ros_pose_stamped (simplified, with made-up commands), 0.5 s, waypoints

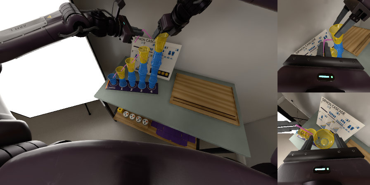R 643 -63 1196, 58 32 -75, 48 -88 0, 73. L 642 45 1203, 59 -72 -35, -80 -49 -35, 3. Base. Camera 128 7 1419, 56 5 -83, 9 -100 0
right_pose: {position: {x: 0.6425, y: -0.0626, z: 1.1961}, orientation: {x: -0.907, y: -0.233, z: -0.341, w: 0.087}}
right_gripper: {position: 0.0726}
left_pose: {position: {x: 0.6419, y: 0.0446, z: 1.2026}, orientation: {x: 0.663, y: -0.487, z: 0.551, w: 0.140}}
left_gripper: {position: 0.0033}
base: {forward: 0.0000, left: 0.0000, turn_left: 0.000}

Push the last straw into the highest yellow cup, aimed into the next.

right_pose: {position: {x: 0.6425, y: -0.0626, z: 1.1955}, orientation: {x: -0.907, y: -0.233, z: -0.340, w: 0.087}}
right_gripper: {position: 0.0666}
left_pose: {position: {x: 0.6420, y: 0.0448, z: 1.2026}, orientation: {x: 0.663, y: -0.487, z: 0.551, w: 0.140}}
left_gripper: {position: 0.0003}
base: {forward: -0.0001, left: 0.0002, turn_left: 0.000}
